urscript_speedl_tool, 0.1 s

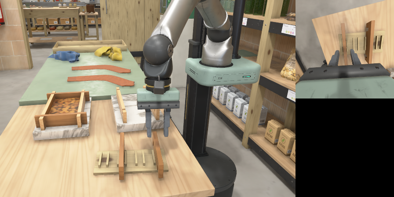R 30 354 605, 1 99 -15, -100 0 -8, 36. Camera 443, 0 39 92, 100 -1 0

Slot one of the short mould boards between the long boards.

speedl(in_tool([0.018, 0.001, 0.025, 0.00, 0.00, 0.00]), a=5)
rq_move(172)
